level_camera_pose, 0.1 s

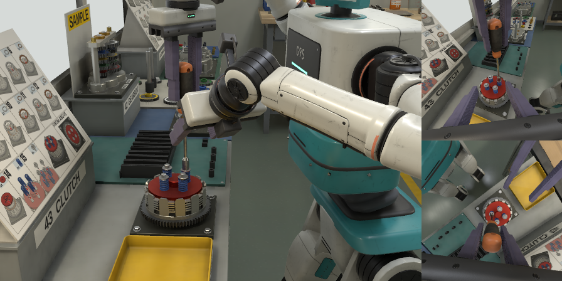R -54 279 961, -1 100 0, -74 0 -67, 40. L -29 325 845, -34 60 72, 91 0 42, 65. Base. Camera 549, 0 37 93, 100 0 0
R487570490499600500426500433040 L493581461466560572591500542065 B500500500

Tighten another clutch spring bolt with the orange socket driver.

R487570490499600500467500406040
